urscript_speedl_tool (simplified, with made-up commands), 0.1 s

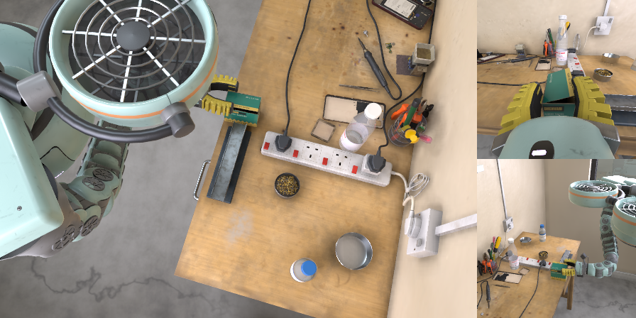R -21 896 461, 98 7 -20, -19 -15 -97, 45. Camera 1747, 0 95 32, 100 0 0

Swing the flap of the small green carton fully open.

speedl(in_tool([0.000, 0.000, 0.000, 0.00, 0.00, 0.00]), a=5)
rq_move(140)
